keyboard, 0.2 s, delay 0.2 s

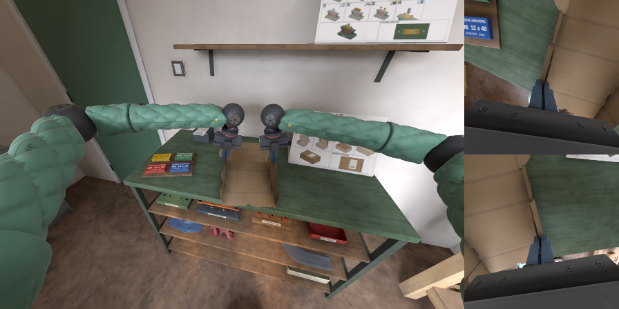R 187 426 553, 18 98 -1, 98 -18 -5, 2. L -34 425 563, -18 98 1, 98 18 -5, 2. Base. Head 3 35. Camera 562, 0 58 81, 100 0 0

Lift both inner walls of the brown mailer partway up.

R> d29 f8 s3 j8 z22 L> a30 f8 k1 l8 z24
